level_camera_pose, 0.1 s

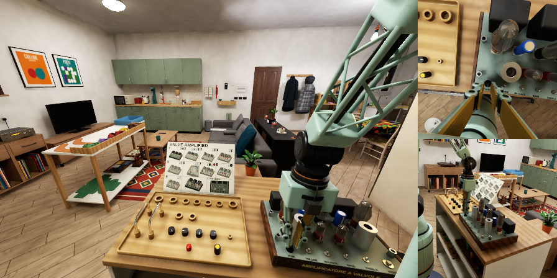R 282 492 357, 0 100 0, 99 0 -15, 20. Base. Head -17 20. Camera 1485, 0 34 94, 100 0 0
R570623339500600500599500485020 B500500500 E500500

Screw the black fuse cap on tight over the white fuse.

R566618340500600500599500489020
